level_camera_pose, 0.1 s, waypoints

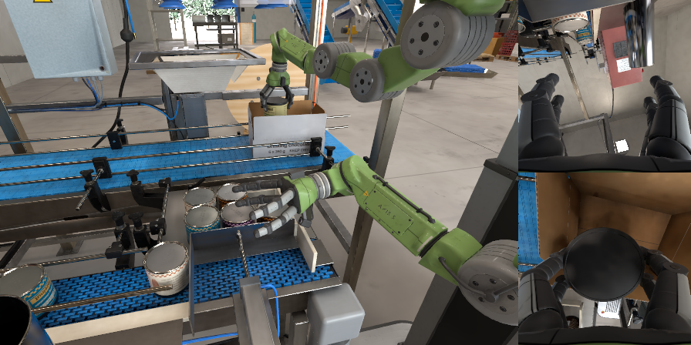R 70 328 1151, -5 99 14, 94 0 34, 89, tips 19 -54 147, 18 51 146, -18 50 147, -18 -52 147. L -26 342 450, -94 11 -34, 30 -23 -92, 126, tips 19 74 146, 18 -74 146, -18 -74 146, -18 74 147. Camera 558, 0 50 87, 100 1 0
R518582538495599514594500534089t500500500i500500500m500500500r500500500 L493586362406511466530477408126t500500500i500500500m500500500r500500500

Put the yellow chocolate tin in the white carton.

R518589538495599514594500534074t499525499i500459493m500460493r500541493 L493593363407511466531476408126
